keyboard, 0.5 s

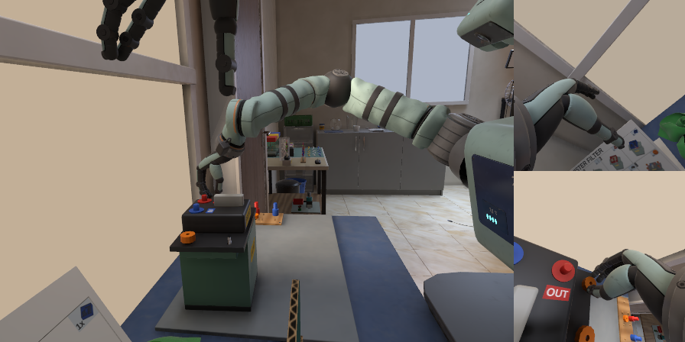R -113 209 701, 1 100 0, -83 1 55, 15, tips 12 26 105, 20 53 105, 5 53 106. L -70 -32 275, -34 94 5, 93 34 -14, 81, tips 13 10 103, 18 -89 104, 3 -90 105. Base. Camera 413, -1 22 98, 100 4 0

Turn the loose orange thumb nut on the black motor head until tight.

R> d2 f6 w2 q56 L> a1 w1
